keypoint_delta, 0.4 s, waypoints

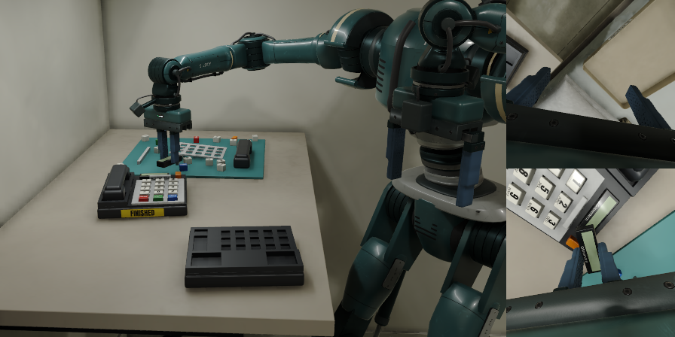R -200 420 1347, 1 100 1, -85 1 52, 23. L 234 259 726, 0 100 0, 53 0 -85, 110. Base. Camera 497, 0 32 95, 100 -1 0

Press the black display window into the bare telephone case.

R546501336483500517517500483 L500500500 B500500500
